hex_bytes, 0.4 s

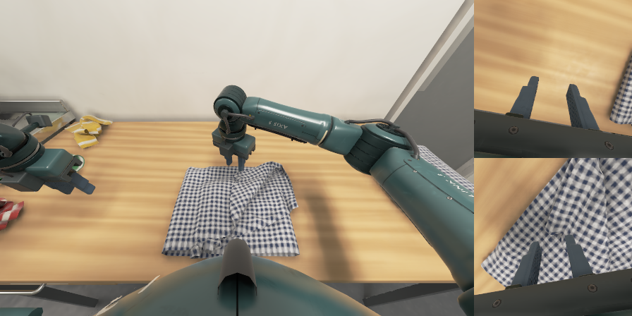R -5 365 363, 4 99 10, 84 2 -54, 34. L -372 314 231, 0 98 18, 100 0 0, 40. Base. Head 0 43. Camera 1280, 0 68 73, 100 0 0

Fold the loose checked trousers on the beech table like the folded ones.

82480E952800800800B05800800800800800800A2A800800800800800
